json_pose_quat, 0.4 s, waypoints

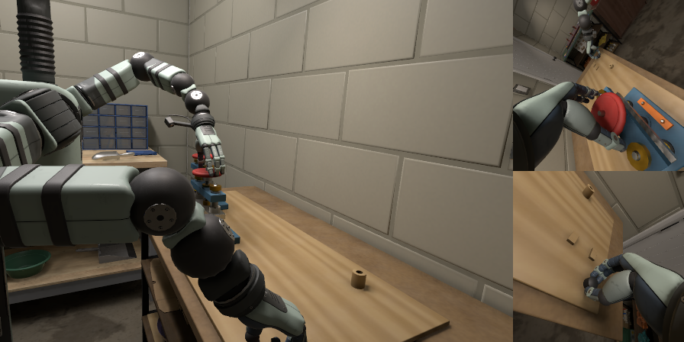R 351 -586 26, 1 0 -100, 97 -25 1, 16, tips 13 25 104, 20 54 105, 5 52 105, -9 34 53. L 421 -103 190, 6 -2 -100, 0 100 -2, 81, tips 12 13 102, 18 -89 104, 4 -92 104, -11 -93 101. Base. Camera 145 -887 353, 47 86 -19, 88 -47 6
{"right": {"position": [0.351, -0.586, 0.026], "rotation": [0.002, 0.792, 0.610, 0.002], "gripper": 0.016, "thumb": [0.013, 0.025, 0.104], "index": [0.020, 0.054, 0.105], "middle": [0.005, 0.052, 0.105], "ring": [-0.009, 0.034, 0.053]}, "left": {"position": [0.421, -0.103, 0.190], "rotation": [0.030, 0.001, 0.999, -0.010], "gripper": 0.081, "thumb": [0.012, 0.013, 0.102], "index": [0.018, -0.089, 0.104], "middle": [0.004, -0.092, 0.104], "ring": [-0.011, -0.093, 0.101]}, "base": [0.000, 0.000, 0.000]}

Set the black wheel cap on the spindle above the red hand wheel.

{"right": {"position": [0.351, -0.586, 0.045], "gripper": 0.001, "thumb": [0.014, 0.034, 0.101], "index": [0.019, 0.048, 0.104], "middle": [0.005, 0.047, 0.104], "ring": [-0.009, 0.034, 0.050]}, "left": {"position": [0.420, -0.102, 0.190], "thumb": [0.012, 0.012, 0.102], "index": [0.018, -0.092, 0.103], "ring": [-0.010, -0.093, 0.101]}}
